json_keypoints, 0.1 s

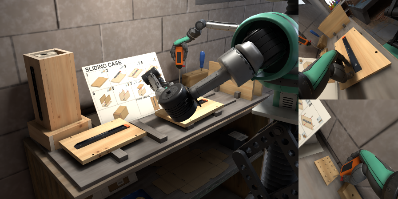R 672 -234 1037, 5 2 -100, 93 36 5, 37, tips 10 19 124, 21 69 126, 5 71 126, -13 74 122, -28 66 109. L 461 89 892, 0 -5 -100, 6 100 -5, 10, tips 15 -29 124, 15 -64 125, 6 -44 74, -10 -40 66, -21 -39 60. Base. Camera -309 1041 1454, 64 -67 -38, -73 -68 -3
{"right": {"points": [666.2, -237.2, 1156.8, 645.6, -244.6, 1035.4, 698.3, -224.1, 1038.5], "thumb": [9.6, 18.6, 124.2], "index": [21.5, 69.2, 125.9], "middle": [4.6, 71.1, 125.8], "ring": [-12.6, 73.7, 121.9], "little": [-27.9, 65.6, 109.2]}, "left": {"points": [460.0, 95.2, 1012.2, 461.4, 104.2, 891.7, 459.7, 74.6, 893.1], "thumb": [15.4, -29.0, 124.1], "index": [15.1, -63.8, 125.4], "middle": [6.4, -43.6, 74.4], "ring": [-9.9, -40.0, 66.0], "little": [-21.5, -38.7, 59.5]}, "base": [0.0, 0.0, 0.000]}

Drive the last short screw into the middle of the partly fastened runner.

{"right": {"points": [667.5, -237.7, 1163.3, 654.0, -242.3, 1042.4, 692.3, -227.4, 1044.5], "thumb": [11.5, 41.5, 119.2], "index": [20.9, 58.1, 123.0], "middle": [4.3, 62.7, 123.2], "ring": [-12.1, 71.3, 121.7], "little": [-27.8, 66.4, 109.2]}, "left": {"points": [460.0, 96.4, 1003.2, 460.9, 105.5, 882.5, 459.0, 74.2, 884.2], "thumb": [13.4, -28.3, 125.1], "index": [14.5, -64.4, 124.8], "middle": [6.3, -43.4, 73.6], "little": [-21.2, -38.6, 59.4]}, "base": [-0.1, 0.0, 0.000]}
